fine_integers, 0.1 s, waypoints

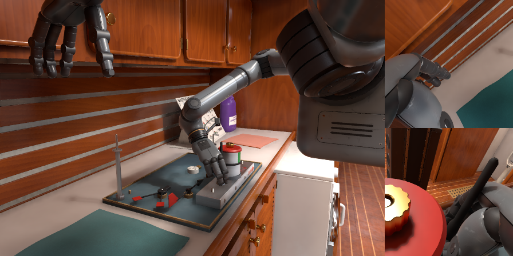R 382 -125 64, -26 -18 -95, -67 74 4, 22, tips 17 29 123, 25 67 124, 6 67 124, -13 40 60. L 426 331 399, 1 0 -100, -100 0 -1, 96, tips 17 13 122, 29 -106 123, 6 -107 125, -18 -107 121. Base. Camera 47 630 390, 49 -85 -20, -87 -50 -1
38222,-12507,6367,10254,-26389,1016,2190,1655,2861,12332,2530,6657,12434,560,6745,12390,-1326,4039,5984,42599,33138,39863,-22171,22191,-77,9600,1686,1265,12196,2906,-10598,12349,560,-10690,12459,-1799,-10702,12099,0,0,0

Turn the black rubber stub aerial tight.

38319,-12264,6335,19342,-21138,2602,2419,1656,2880,12317,2534,6650,12385,560,6746,12389,-1321,4035,5932,42775,33531,39720,-22224,22204,3,9600,1686,1263,12196,2906,-10597,12349,560,-10688,12460,-1799,-10703,12099,-4,0,7
